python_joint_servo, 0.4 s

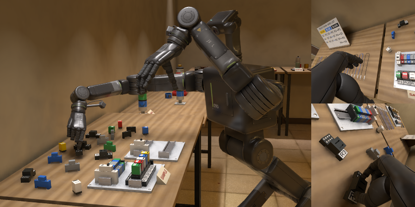R joints 93 34 -90 52 120 -63 -75, 659 -218 47, 19 -3 -98, 16 99 0, 16, tips 15 23 124, 16 65 125, 6 44 64, -10 41 57, -22 41 52. L joints 105 45 -50 103 74 -112 48, 487 232 338, 0 0 -100, -100 0 0, 96, tips 15 12 123, 21 -106 124, 4 -106 125, -13 -107 122, -28 -104 102. Torso joints 221. Base. Camera 901 1178 502, -39 -90 -20, -92 40 -3
right.servo_j([1.624, 0.596, -1.565, 0.904, 2.100, -1.104, -1.310])
right.gripper.move(0.016)
right.move_thumb(0.015, 0.023, 0.124)
right.move_index(0.016, 0.065, 0.125)
right.move_middle(0.006, 0.044, 0.064)
right.move_ring(-0.010, 0.041, 0.057)
right.move_little(-0.022, 0.041, 0.052)
left.servo_j([1.832, 0.783, -0.872, 1.793, 1.285, -1.953, 0.834])
left.gripper.move(0.096)
left.move_thumb(0.015, 0.012, 0.123)
left.move_index(0.021, -0.106, 0.124)
left.move_middle(0.004, -0.106, 0.125)
left.move_ring(-0.013, -0.107, 0.122)
left.move_little(-0.028, -0.104, 0.102)
torso.move(0.221)
base.move(0.000, 0.000, 0.000)

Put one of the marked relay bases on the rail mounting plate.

right.servo_j([1.893, 0.764, -1.802, 1.413, 1.907, -0.863, -0.602])
right.gripper.move(0.001)
right.move_thumb(0.016, 0.039, 0.121)
right.move_index(0.017, 0.052, 0.121)
right.move_middle(0.006, 0.045, 0.063)
right.move_ring(-0.010, 0.042, 0.056)
right.move_little(-0.021, 0.041, 0.051)
left.servo_j([1.833, 0.782, -0.872, 1.793, 1.285, -1.954, 0.834])
